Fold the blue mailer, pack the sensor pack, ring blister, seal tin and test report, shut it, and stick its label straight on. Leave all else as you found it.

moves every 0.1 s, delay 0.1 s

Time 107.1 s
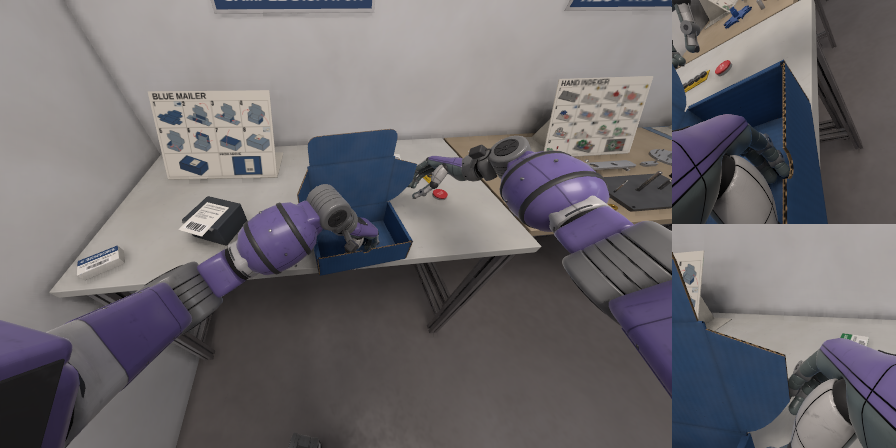C547 R553597375437578491485499599040t515519624i521574625m504575626r488575622e583555283 L515625340491599494417490445056t515489624i521418625m504417625r487417622e437587292 E512547

R499506479499492500500e514505489 Li500486499m499497501
R495503477499489500500e512502490
R487501478500486498500i500497500e508501494
R479500480502484495500i501496499
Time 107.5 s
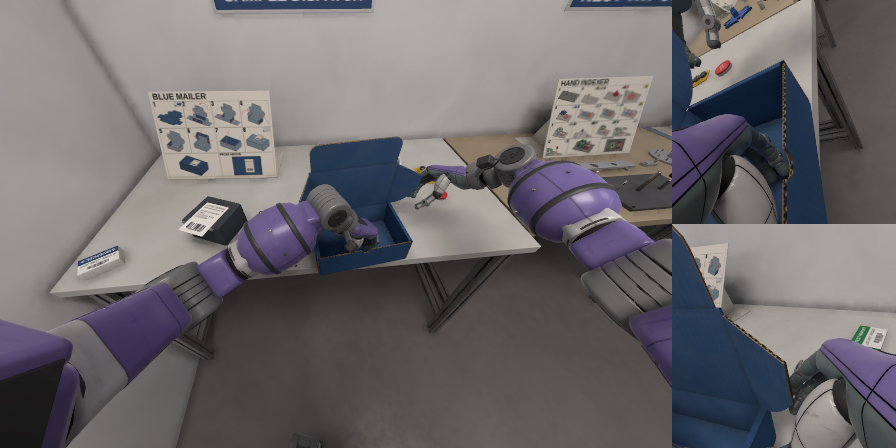C547 R552599366439577483474500596042t515519624i520577626m504575626r488575622e588557278 L515625340492599494417490445057t515489624i521418625m504417625r487417622e437587292 E512547

R473499486503485494500i501496499 Lm500497502
R472498492502489494500i501496499
R481500497501493496500i501497500 Li501486500
Li501487500
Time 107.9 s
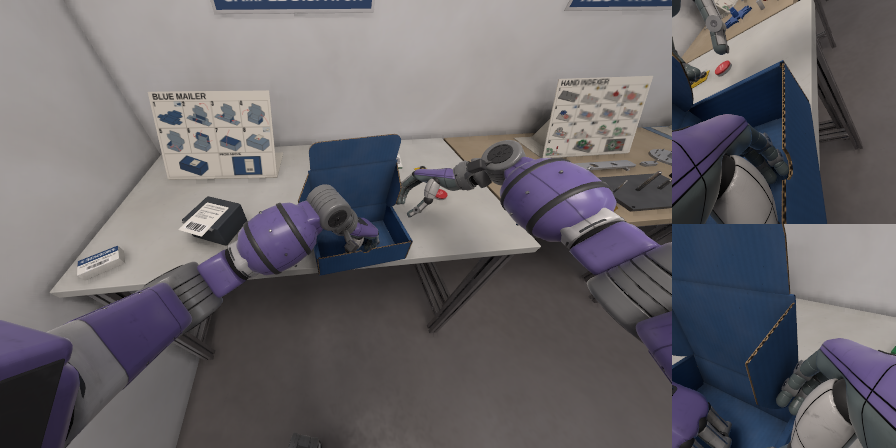C547 R543599359449582475456500590039t515519624i521573625m504575626r488575622e589557278 L515625340492599494417490445057t515489624i521417625m504417625r487417622e437587292 E512547

R499501502i501501501
Ri501502501 L498514498497499504500
Ri501503501 Li501489499
L498514498m500498501
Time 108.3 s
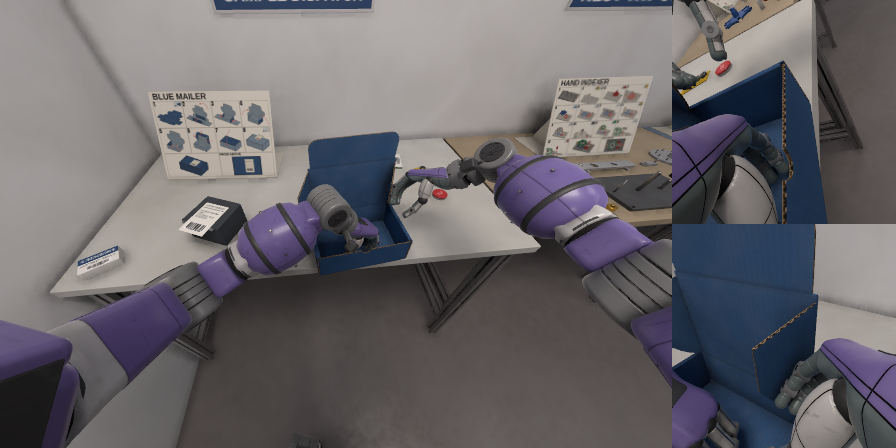C547 R541599359451583474454500589039t515519624i521572625m504575626r488575622e588557279 L515625340492599494418490444058t515489624i521416625m504417625r487417622e437587292 E512547

Ri500503500 Li501491500
hold
R501501501i500503500 Li500492500
R509498497501500498500
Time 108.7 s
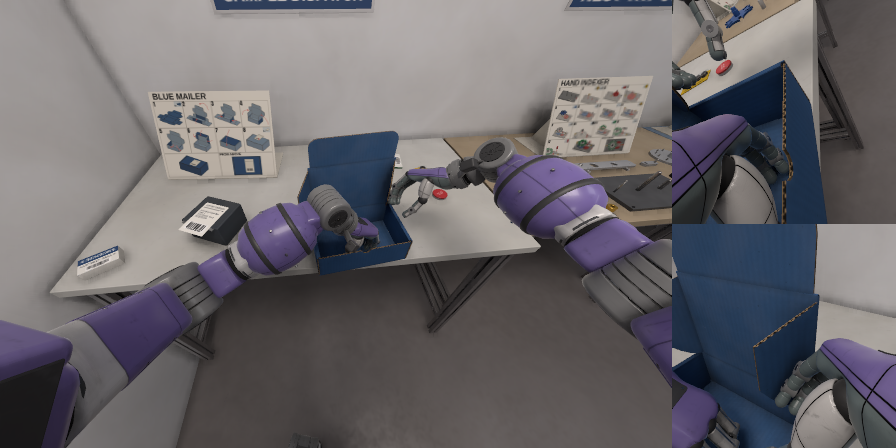C547 R541598359451583474454500589039t515519624i521573625m504575626r488575622e588557279 L515625340492599494418490444058t515489624i521415625m504417625r487417622e437587292 E512547

R519495492502500496500t500498500i500505500m500502499r500502500 Li500493500m501498501
R526494485504501494500t500492501i500511500m500507500r500507500
R527495478507503492500t500498500i500506500m500502500r500502500 L498513498i500494500
R526496473509504490500t500494500i500508500m500505500r500505500e539493462 L498509498
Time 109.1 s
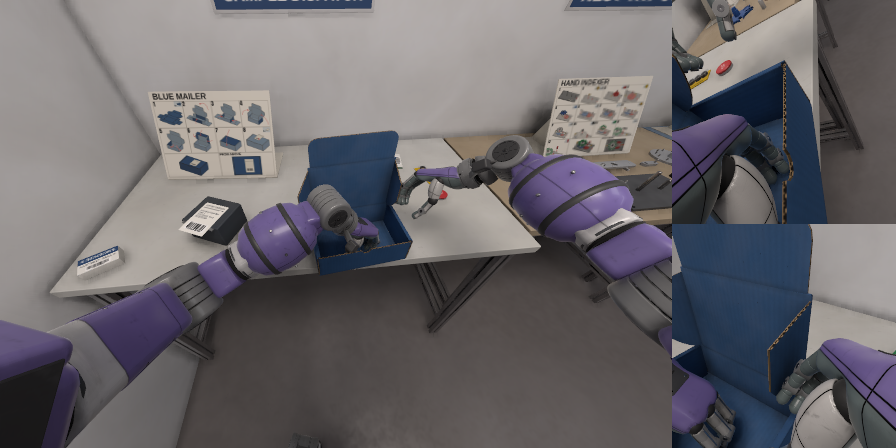C547 R547597356455586477454499589046t515517624i521579625m504577625r488578622e595556274 L516625340492600494418490444058t515489624i521415625m504418625r487417622e437587292 E512547

R524496473509505489500t500491500i500511499m500509500r500509500e536490461 L498503497i500495500
R520497480509506489500t500489500i500508500m500510500r500510500e527489468 L499490496m500498501
R516498487508506489500i500503500 L500475496i499498500
R511497493507505491500i500498500 L501460497i499504500m500501500
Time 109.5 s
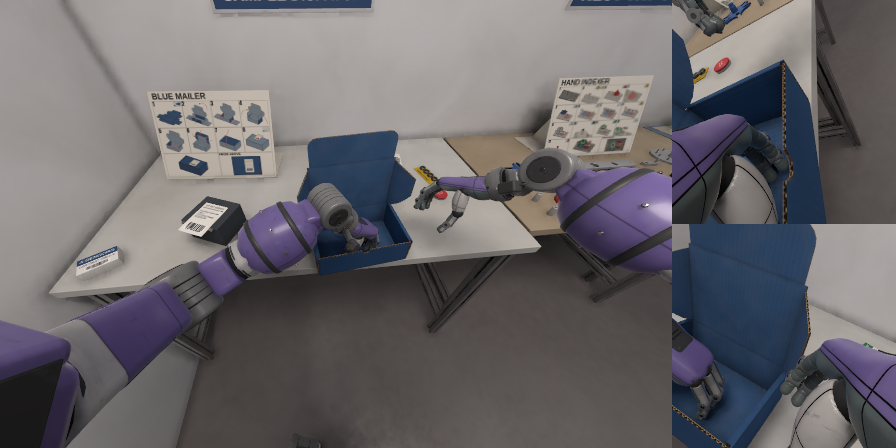C547 R557595345468594492461494592067t514507625i521591625m504587625r488587622e609553258 L515624339489599492418487444061t515489624i522411625m504415626r487417622e437586292 E512547

R508499496504503494500 L500457496i500506500m500502499
R504501498502501497500i500499500 L500461496i500506500m500502499
L500465497500499500500t500503500i500499500m500498499r500497500
L496476496501496499500t500507500i500494500m500494500r500493500
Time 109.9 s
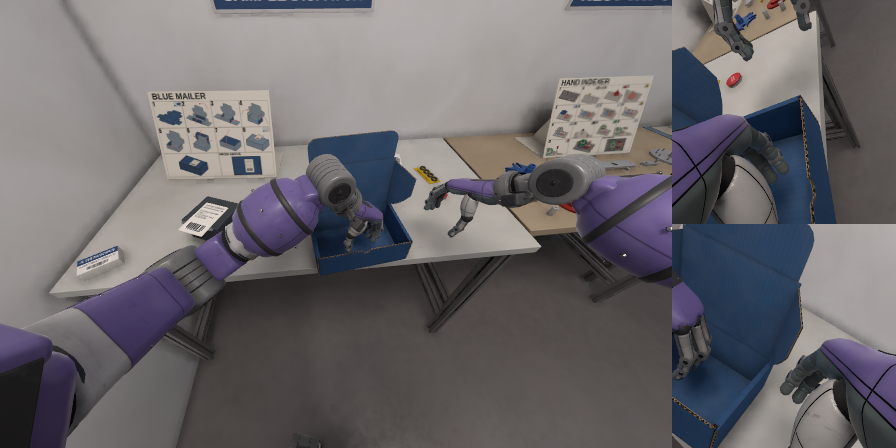C547 R561594344477597501465491593070t515504624i521589625m504589625r488590622e612551253 L515607338489599493418486444057t515489624i521416625m504417626r487417622e438581297 E512547

L491486496502492497500
L485493495503487496500i500497500
R499501500 L483495495504484495500
L482495495505483495500
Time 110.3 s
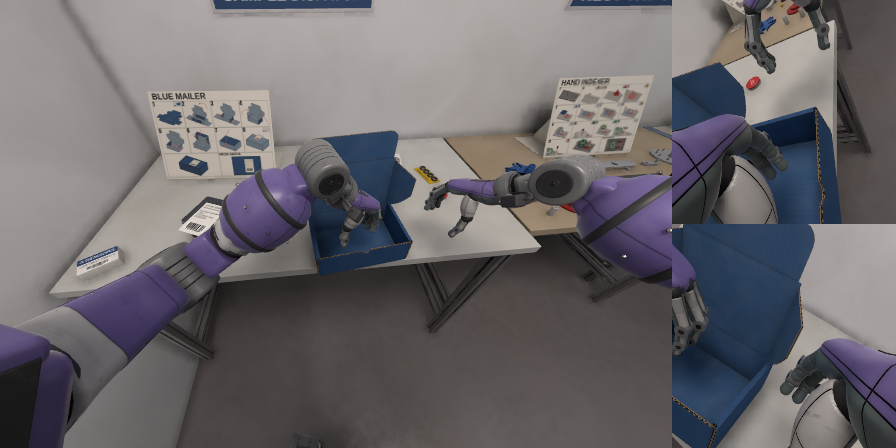C547 R561594344477597501464491593070t515504624i521589625m504589625r488590622e612551253 L512600336493600494424491435069t515495624i521411625m504411625r487410622e435581296 E512547

L484496495504485496500
L489497496503490497500
hold
hold
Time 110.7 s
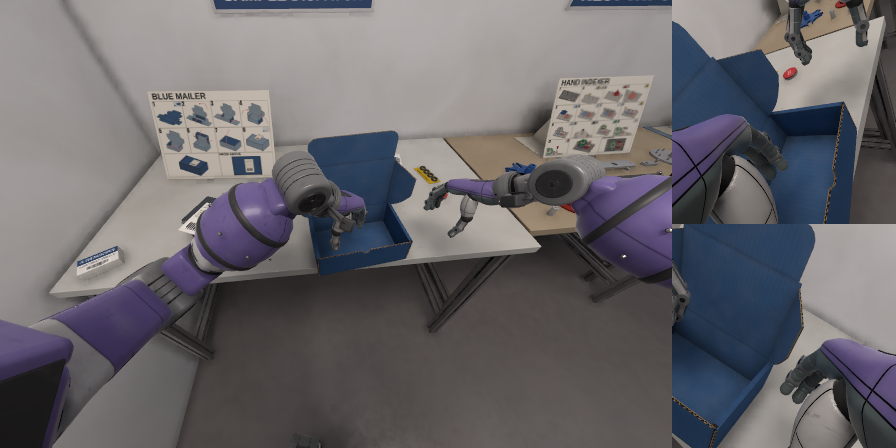C547 R561594344477597501464491593070t515504624i521589625m504589625r488590622e612551253 L506597334500600500439500421070t515496624i521411625m504411625r487410622e429584291 E512547

hold
hold
hold
R499500498 L500502499
hold
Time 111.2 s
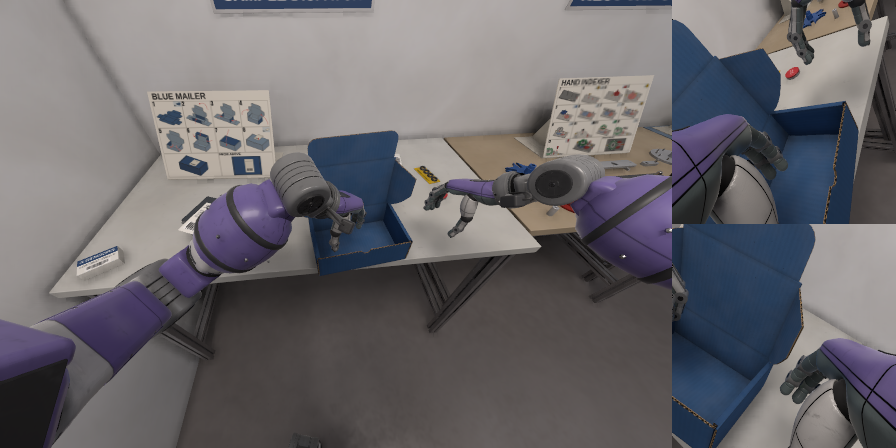C547 R561595344477597501464491593070t515504624i521589625m504589625r488590622e612551253 L506598334500600500439500420070t515496624i521411625m504411625r487410622e429584291 E512547

hold
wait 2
Lt500503500i501496500m500497500r500504499
Lt500508500i501491500m501492500r500521493
Lt500513499i502489500m501487500r501543474
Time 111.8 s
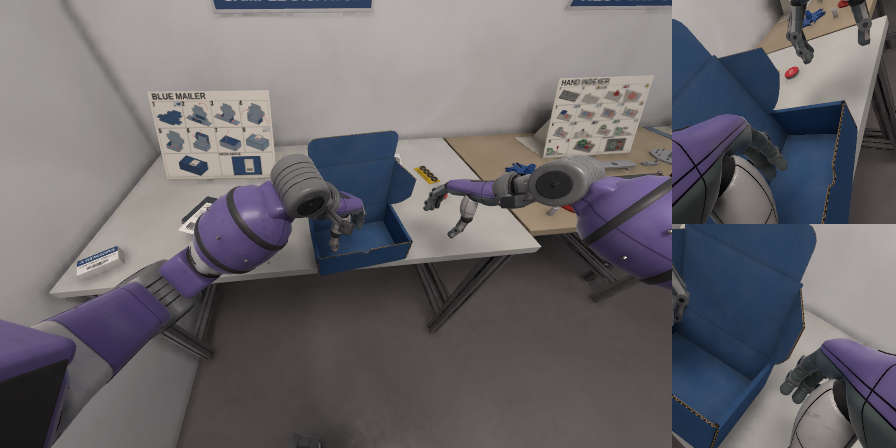C547 R561594343477597501464491593070t515504624i521589625m504589625r488590622e612551253 L506598334500600500439500420071t515496624i521410625m504411626r487411622e429584291 E512547

Lt501513499i502491500m502486500r503543452
Li502493499r502523457
Li501496499r501506474
hold
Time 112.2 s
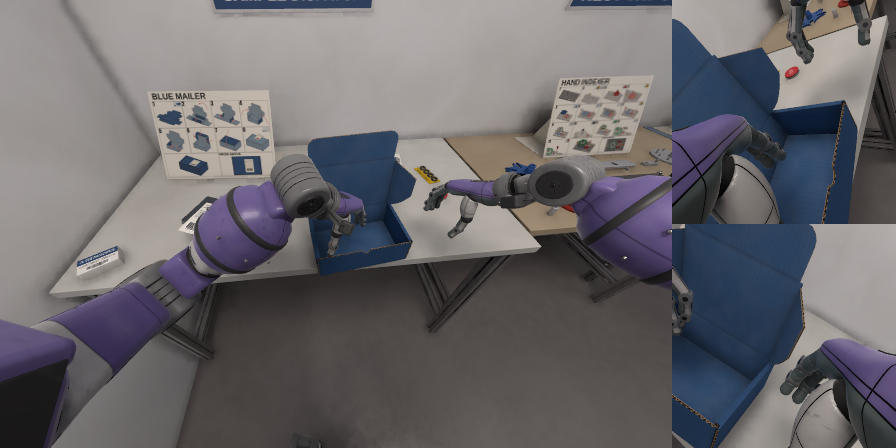C547 R561594343477597501464491593070t515504624i521589625m504589625r488590622e612551253 L506598334500600500439500420096t515512623i524396625m506395626r490459576e429584291 E512547

Lr500501496
hold
Rt500497500i501504501m500502500r500496499
Rt500492500i501510500m501508500r500479493
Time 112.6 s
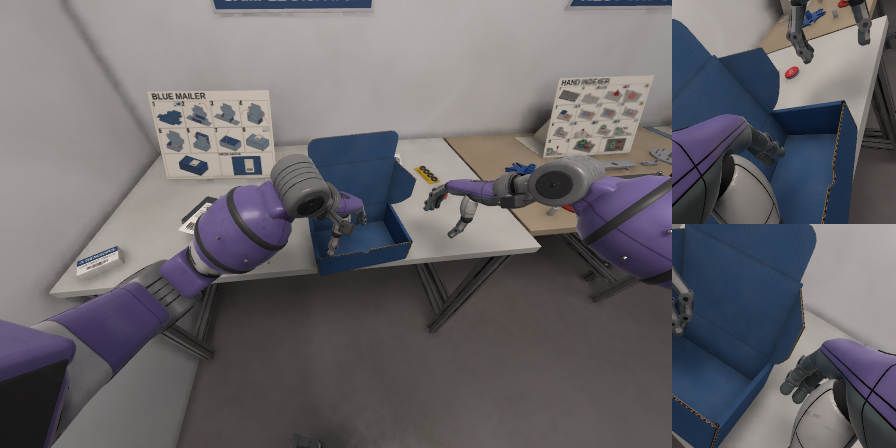C547 R561594343477597501464491593070t515504624i521589625m504589625r488589622e612551253 L506598334500600500439500420096t516512623i524394624m506394626r490460567e429584291 E512547

Rt500487499i502511500m502513500r501457474
Rt501487498i502509499m502514500r502458452
Ri502507499r501475458
Ri501504499m501505500r501494474
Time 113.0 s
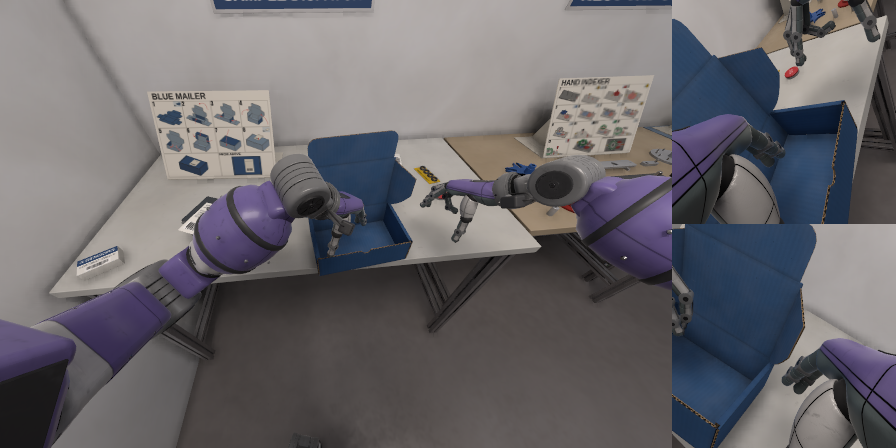C547 R561595343477597501464491593096t515490623i523603625m506604626r489541583e612551253 L506598334500600500439500420096t516512623i524394624m506394626r490460566e429584291 E512547

Rt500499500r501500491
Rr500501495
hold
Rr500500499
R501501500499502500500t500510501i500496501m500495499 L495500498500499500500
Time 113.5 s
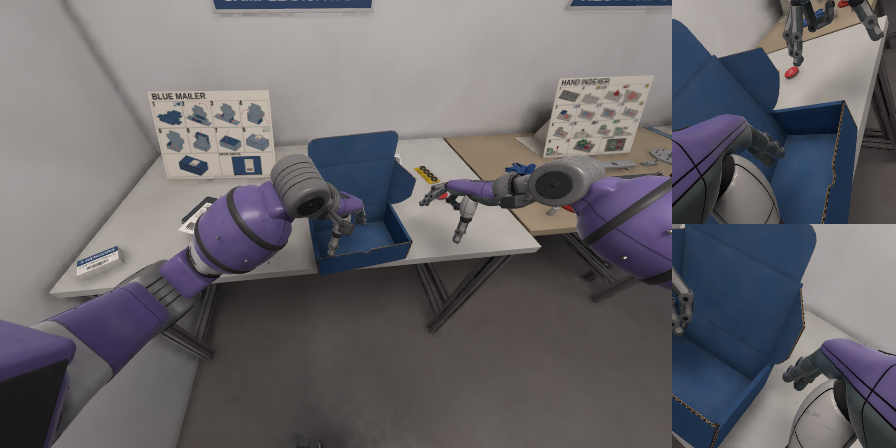C547 R561595343477597501464491593096t515488623i524606624m506607626r490541566e612551253 L506598334500600500439500420096t516512623i524394624m506394626r490460566e429584291 E512547

R503503501499507499500t500515502i500490501m500490500 L484498493500497500500
R505504502499511499500t500515501i500488501m500488500 L470497488500494500500
R508506503498516498500t500512500i500489500m500488500 L457496483500491500500
R509507503498519498500t500511500i500489500m500488500 L451496483499490500500
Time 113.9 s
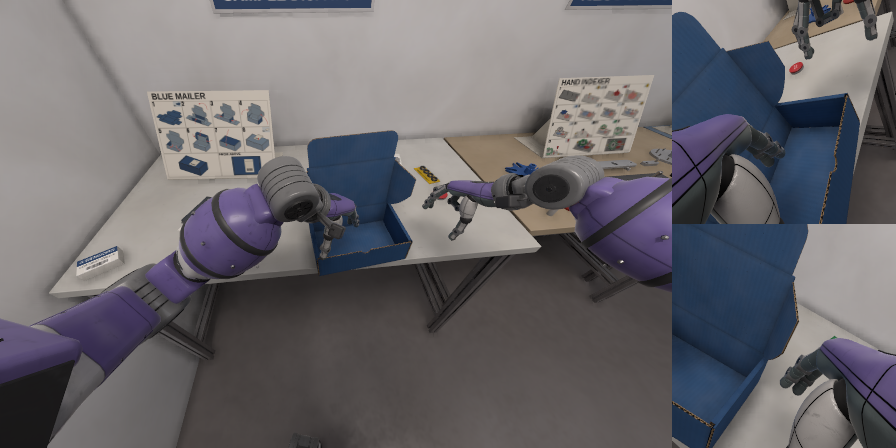C547 R562595344478598502472492596080t515501625i524595626m506597625r490540566e612551252 L499597331500600500443500418096t516512623i524394624m506394626r490460566e423585288 E512547

R510508504498520498500t500513500i500489500m500488500 L449495489499489501500
R510507504498519498500t500506500i500489500m500488500 L452495498500489501500
R510507505497520498500t500504500i500490500m500490500 L454495509500489501500
R509507505497520497500t500502500i500495500m500495500 L456496520499490500500
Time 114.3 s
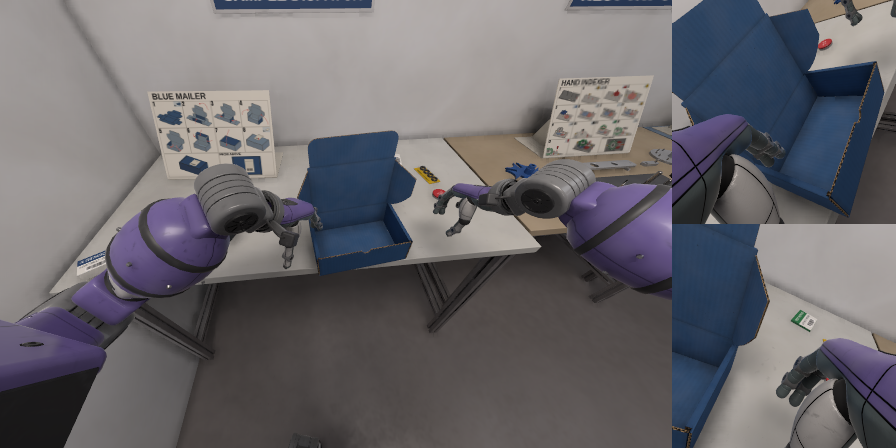C547 R567599345481598504499496600052t515515625i524582626m506582625r490540566e612552253 L479595327500600500456500410096t516512623i524394624m506394626r490460566e406581279 E512547

R509508504498520497500t500503500i500497500m500497500 L457495531499489500500
R509508504498520498500t500501500i500498500 L461495535500490500500
R509508504498520498500t500506499i499495499m500495499r500500498e493503510 L467496534501491501500
R510507505498519498500t500501500i500500499m500499500r501500500 L475497526500493501500
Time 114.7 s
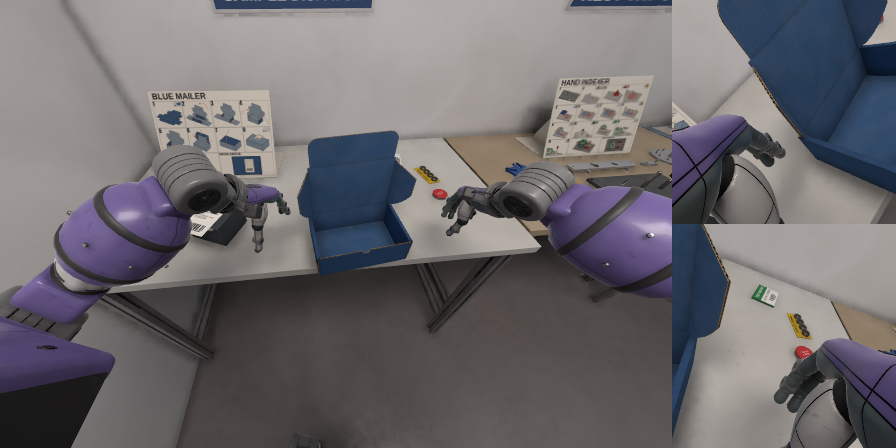C547 R571602347486599505528499596043t515517625i524575626m506576625r490540566e610555255 L462593338500600499470499405096t516512623i524394624m506394626r490460566e398575275 E512547

R510507505497519497500i500501500m500501500r500500501 L487498514
R510508504497520498500r500500501 L496499504
R509507504498520498500 L500500500501500500500
R510507504498520497500
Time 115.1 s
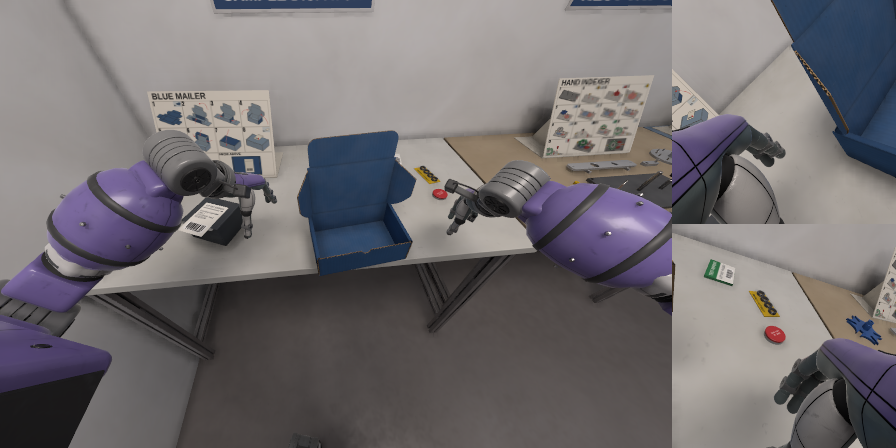C547 R575605349490599505553501584041t515519625i524575625m506575625r490540566e606556260 L455592345500600499476499403096t516512623i524394624m506394626r490460566e397573276 E512547

R510507505497520497500
R509508505497520498500
R509508505498519498500
R510507504498519497500e485501515
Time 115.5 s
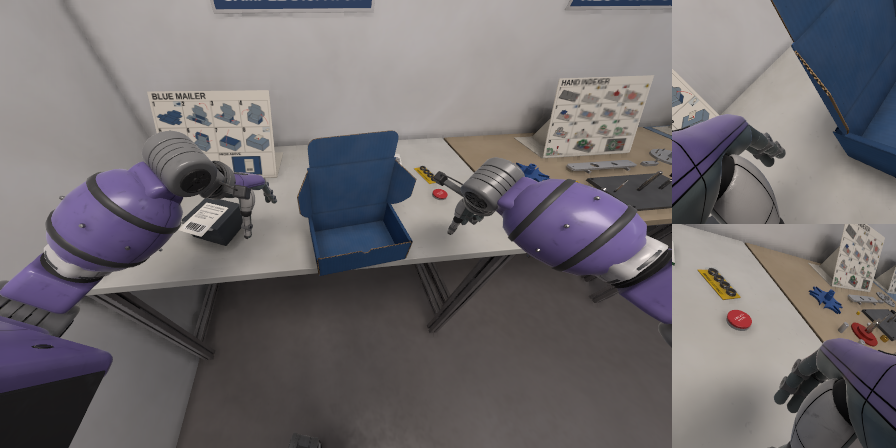C547 R579608351494600504576502566042t515518625i524575625m506575625r490540566e600559266 L455592345500600500476500403096t516512623i524394624m506394626r490460566e397573276 E512547

R510507504498520497500e484500516
R509507505498520498500e483500517
R509508505497520498500
R508506504498517498500 L500500500
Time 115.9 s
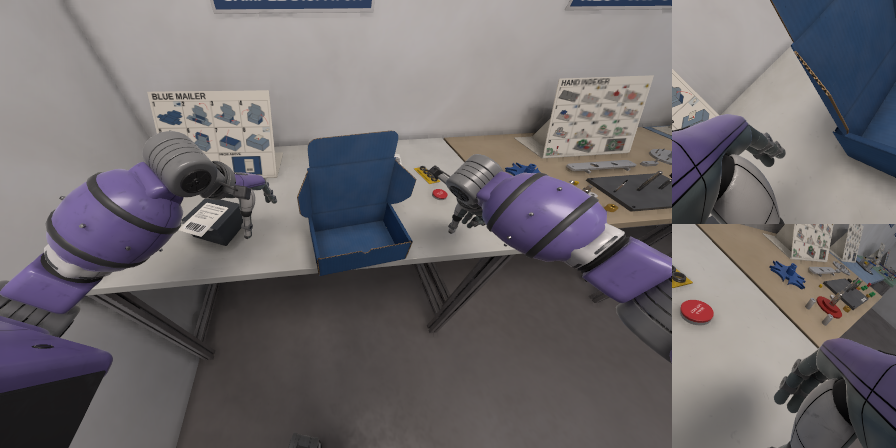C547 R583611352498600502591501542042t515518625i524575625m506575625r490540566e594559272 L455592345500600500476500403096t516512623i524394624m506394626r490460566e397573276 E512547

R505503502499509498500
hold
hold
R500500500500500500500
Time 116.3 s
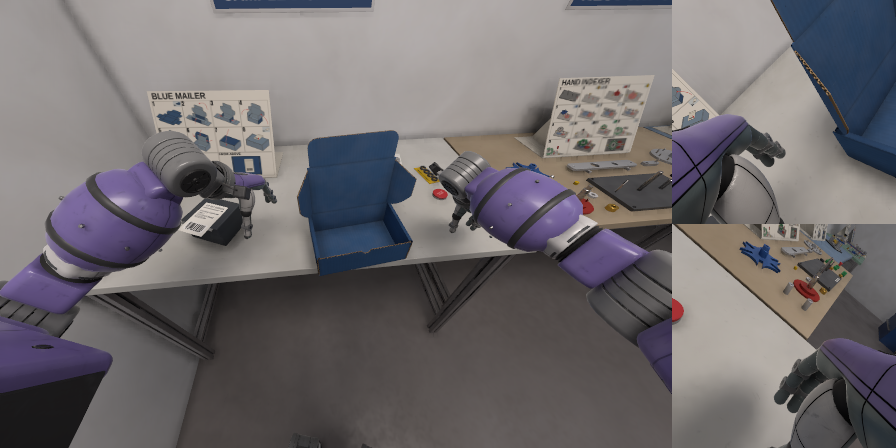C547 R586612353500600500596500527042t515518625i524575625m506575625r490540566e589559276 L455592345500600500476500403096t516512623i524394624m506394626r490460566e397573276 E512547

B502500500
B508500501
R500500501 B519500502
B531500503
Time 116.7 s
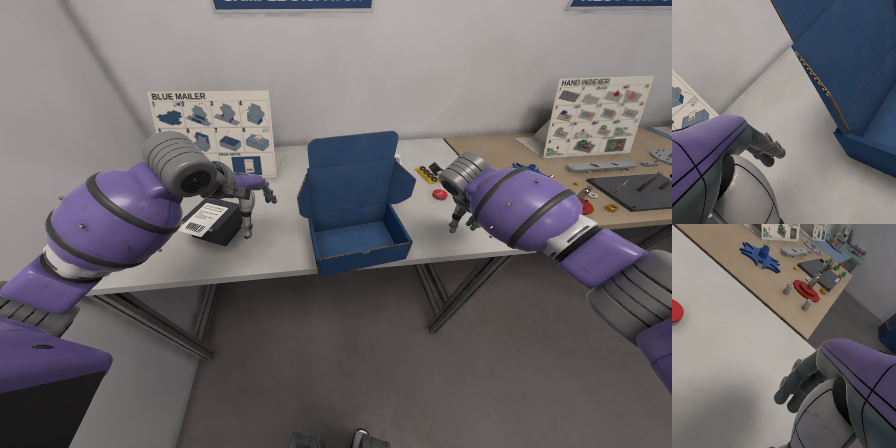C547 R586612353500600500596500527042t515518625i524575625m506575625r490540566e590559277 L455592345500600500476500403096t516512623i524394624m506394626r490460566e397573276 E512547

B542500504
B552501505
L501501502 B558501505
B564501506
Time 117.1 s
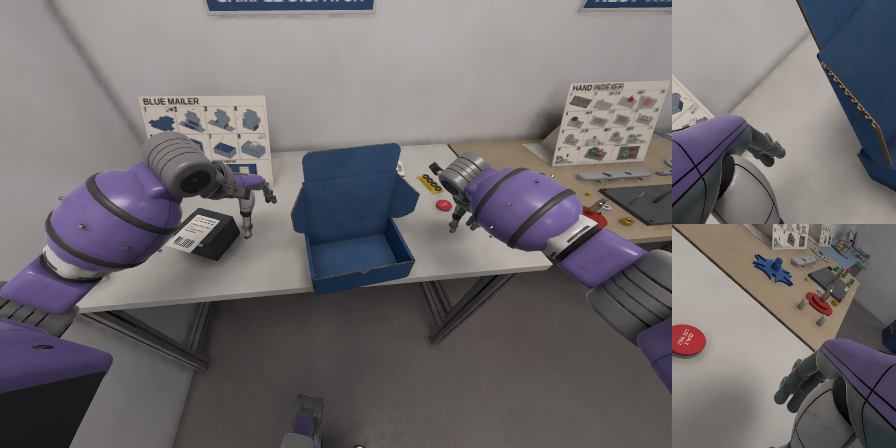C547 R586612353500600500596500527042t515518625i524575625m506575625r490540566e589559276 L455592345500600500476500403096t516512623i524394624m506394626r490460566e397573276 E512547

B567500506
B569500507
B570501507
B567501506
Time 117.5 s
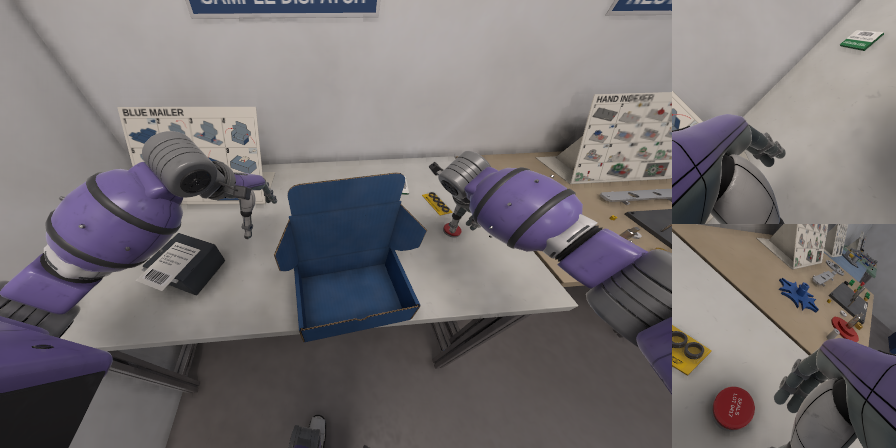C547 R586612353500600500596500527042t515518625i524575625m506575625r490540566e589559276 L455592345500600500476500403096t516512623i524394624m506394626r490460566e397573276 E512547

B563501506
B555500505
B548500505
B538500503
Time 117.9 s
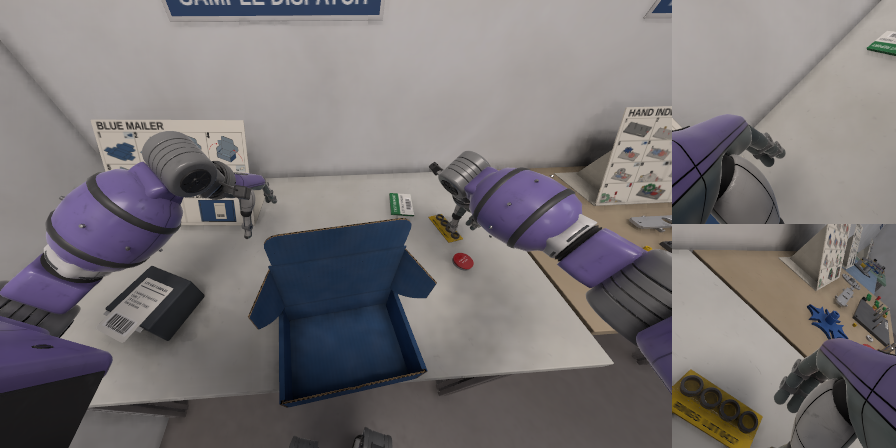C547 R586612353500600500596500527042t515518625i524575625m506575625r490540566e589559276 L455592345500600500476500403096t516512623i524394624m506394626r490460566e397573275 E512547

B528500503
B516500501
hold
hold
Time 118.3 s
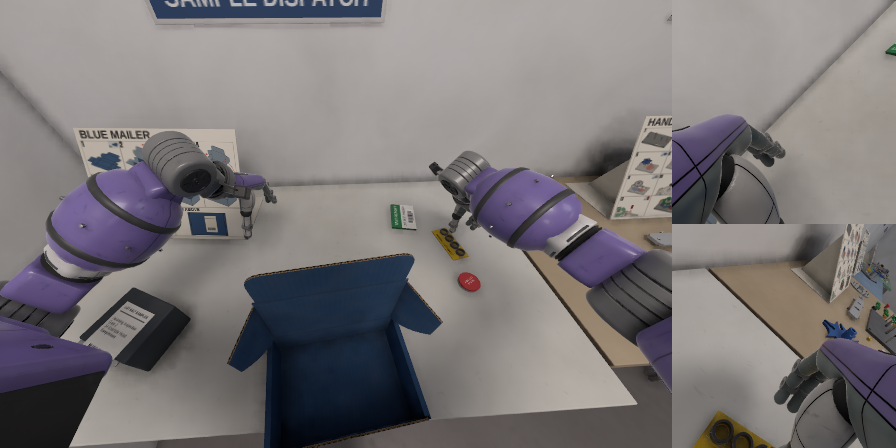C548 R586613353500600499596500527042t515518625i524575625m506575625r490540566e589559275 L455592345500600499476499403096t516512623i524394624m506394626r490460566e397573275 E512547

hold
hold
hold
hold
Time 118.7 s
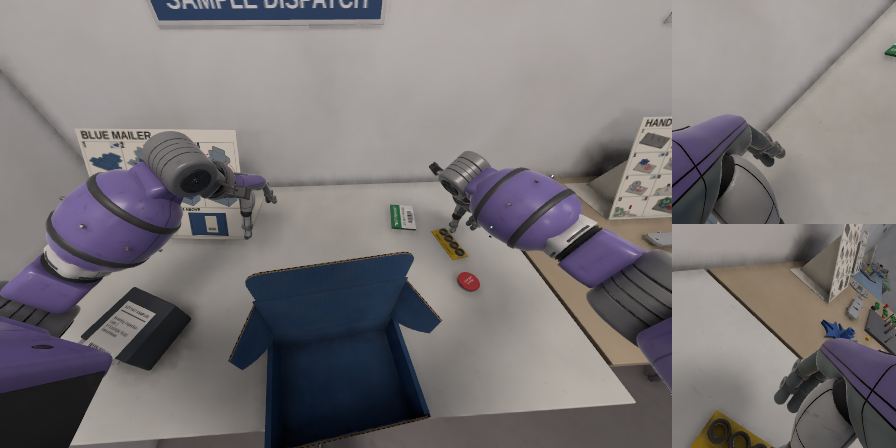C547 R586612353500600500596500527042t515518625i524575625m506575625r490540566e589559276 L455592345500600500476500403096t516512623i524394624m506394626r490460566e397573276 E512547

hold
R498510498
R497521498
R496526498
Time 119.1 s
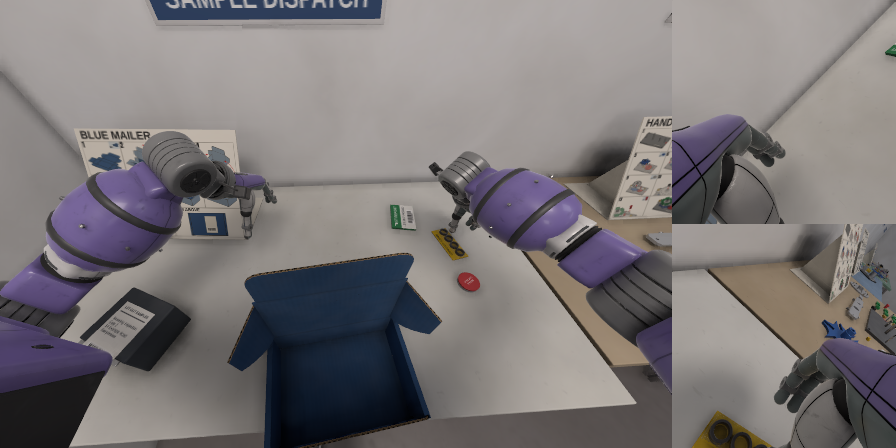C547 R585613353500600500596500527042t515518625i524575625m506575625r490540566e589560276 L455592345500600500476500403096t516512623i524394624m506394626r490460566e397573276 E512547

R497525498
R498523499501501500500
R499519500
R500510501
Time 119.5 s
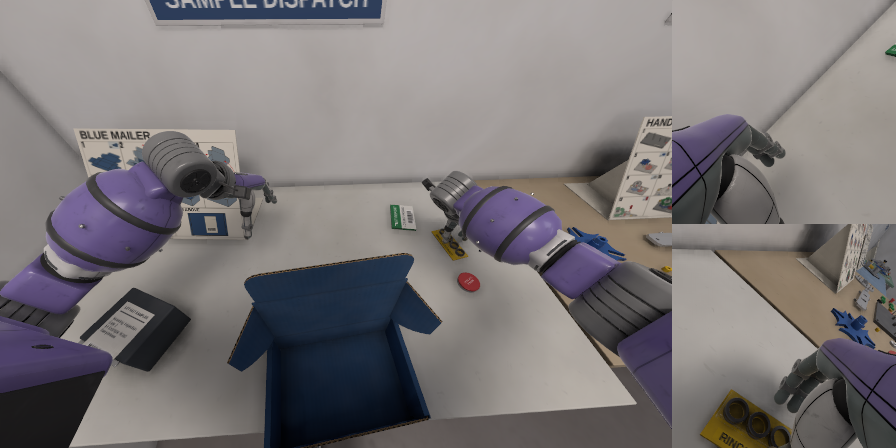C547 R584624352500600500596500527042t515518625i524575625m506575625r490540566e586565275 L455592345500600500476500403096t516512623i524394624m506394626r490460566e397573276 E512547

hold
R500503499
Rt500504500i500497500m500497500
Rt500509500i500491500m500492500
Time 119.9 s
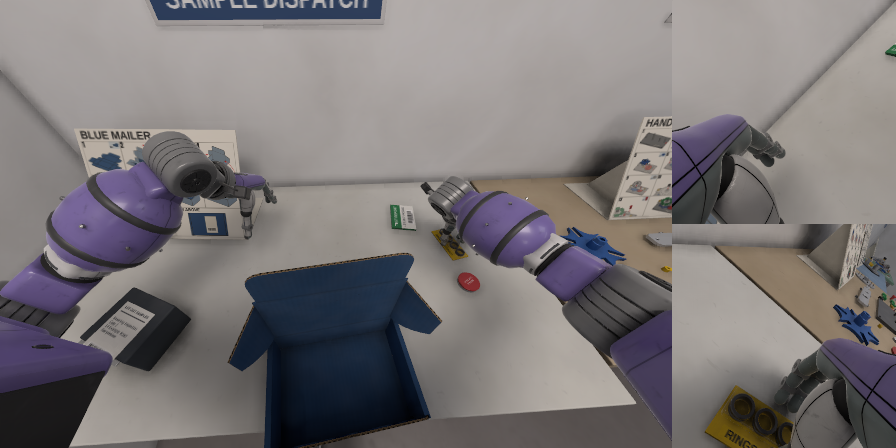C547 R584626353500600501596500526042t515518624i524575625m506575625r490540566e586566275 L455592345500600500476500403096t516512623i524394624m506394626r490460566e397573276 E512547

Rt500513500i500488500m500488500
Rt500513500i500494500m500489500
Rt500507500i500500499m500500499
Rt500503499i500497499m500498499
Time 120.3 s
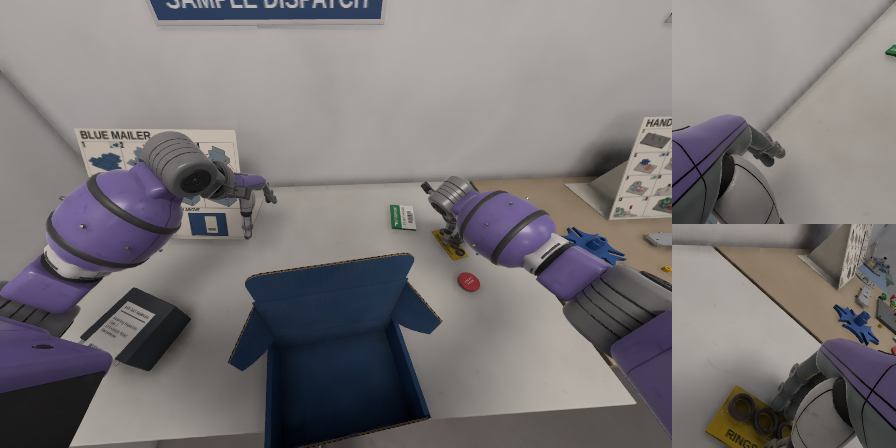C547 R584626353500600501596500526026t515525626i524567626m506566626r490540566e586566275 L455592345500600500476500403096t516512623i524394624m506394626r490460566e397573276 E512547

Rt501508497i499494499m500496498r500500499
Rt501513496i499491498m500492498r500500497
Rt502517496i499490498m499491498
Rr500500497
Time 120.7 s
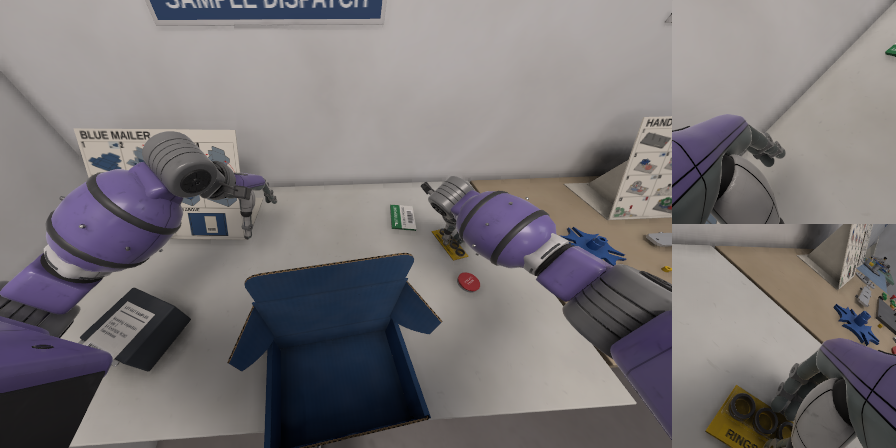C547 R584626353500600501596500526025t515526624i524565625m507566625r490540564e586566275 L455592345500600500476500403096t516512623i524394624m506394626r490460566e397573276 E512547

Ri499492498r500500497
Rm500493497r500500497
Rr500500497
R500502499 L500501500t499493502i500503501m500503500
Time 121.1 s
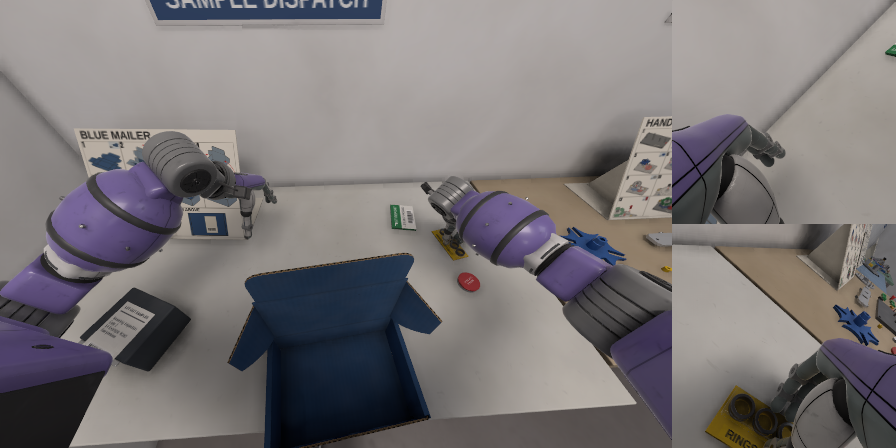C547 R584626353500600501596500526024t515526625i524565626m506565625r490540561e586566275 L455592345500600500476500403096t516512623i524394624m506394626r490460566e397573276 E512547

R500492499r500501497 L500507500t499491501i500508501m500508500
R500480499 L500512500i500511501m500511500
R500467500500499500500e510485501 L500509500t500496500i500505500m500510500
R501463498r500501498e512483500 Lt500496500i500503500m500504500
